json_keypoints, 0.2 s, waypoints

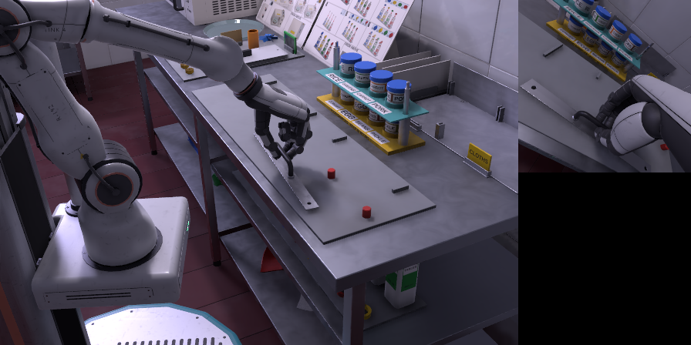R 416 185 57, -1 0 -100, 93 36 -1, 6, tips 23 55 175, 32 84 177, 8 82 177, -14 58 84, -30 58 76. Camera 378 -976 722, -1 85 -53, 100 -2 -5
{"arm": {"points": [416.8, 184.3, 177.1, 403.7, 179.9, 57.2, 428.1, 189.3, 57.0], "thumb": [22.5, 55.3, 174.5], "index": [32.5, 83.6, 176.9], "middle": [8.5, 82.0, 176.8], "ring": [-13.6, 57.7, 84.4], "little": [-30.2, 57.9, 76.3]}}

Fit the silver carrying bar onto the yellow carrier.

{"arm": {"points": [416.2, 183.9, 190.1, 406.3, 180.7, 70.1, 424.9, 188.0, 70.1], "thumb": [24.0, 74.4, 167.5], "index": [31.5, 73.2, 173.8], "middle": [8.0, 72.3, 172.5], "ring": [-14.7, 58.9, 80.0], "little": [-30.4, 59.3, 72.2]}}
